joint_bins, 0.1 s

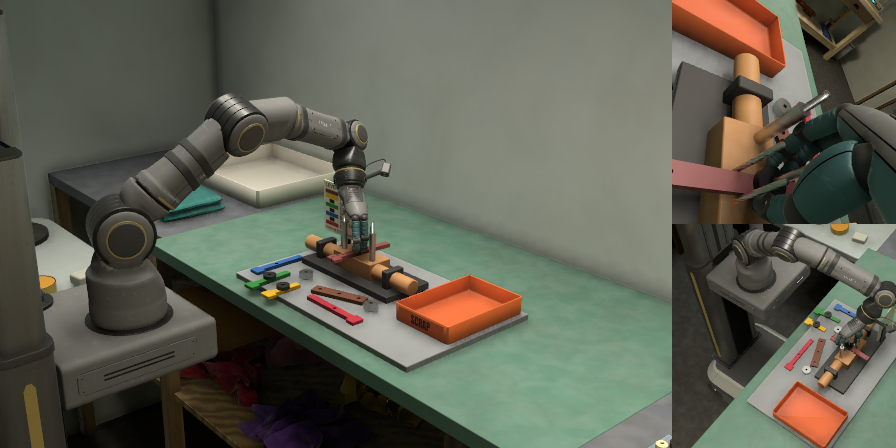R joints 16 47 30 70 -46 98 142, 512 -79 81, 0 0 -100, -58 -81 0, 20, tips 13 23 104, 20 55 105, 5 56 105. Torso joints 527. Base. Camera -522 -1301 711, 59 73 -34, 78 -63 -1

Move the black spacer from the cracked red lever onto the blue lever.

128 128 128 128 128 128 128 12 128 128 128 128 128 128 128 128 128 128 128 128 128
